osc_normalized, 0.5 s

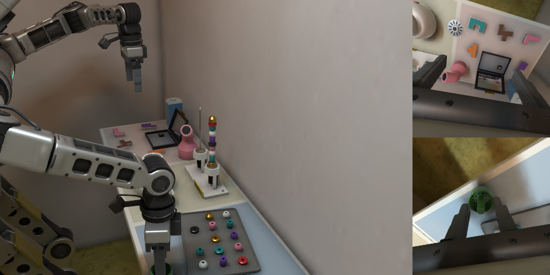R 363 -529 845, 0 0 -100, 31 95 0, 40. L 447 41 1059, 0 0 -100, 0 100 0, 110. Camera 214 -1159 1438, 33 84 -43, 93 -37 0

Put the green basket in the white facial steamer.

[-0.001, 0.001, -0.005, 0.000, 0.000, 0.000, 0.84, 0.000, 0.000, 0.000, 0.000, 0.000, 0.000, -1.00]
